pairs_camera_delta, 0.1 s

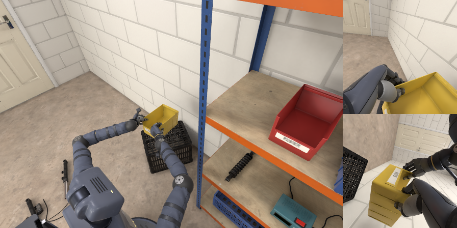R -69 100 1332, 43 -29 85, -88 -33 33, 0, tips 16 39 124, 20 51 126, 5 51 126, -12 51 122, -27 49 109. L -180 36 1404, 65 12 75, 65 43 -63, 0, tips 15 -40 124, 21 -52 125, 4 -52 126, -12 -50 121, -27 -50 109. Camera 1707, -8 -71 -70

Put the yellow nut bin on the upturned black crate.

R: position x=+2 y=+9 z=+9 rotation rx=+0.4 ry=-0.2 rz=+0.0 thumb thumb_x=+1 thumb_y=+28 thumb_z=-13 index index_x=-1 index_y=-14 index_z=-6 middle middle_x=+0 middle_y=-11 middle_z=-6 ring ring_x=+1 ring_y=-9 ring_z=-4 little little_x=+0 little_y=+0 little_z=+0 | L: position x=+1 y=+11 z=+9 rotation rx=+0.1 ry=+0.4 rz=+0.0 thumb thumb_x=+3 thumb_y=-30 thumb_z=-15 index index_x=-2 index_y=+18 index_z=-9 middle middle_x=+0 middle_y=+5 middle_z=-2 ring ring_x=+0 ring_y=+2 ring_z=-1 little little_x=+0 little_y=+0 little_z=-1
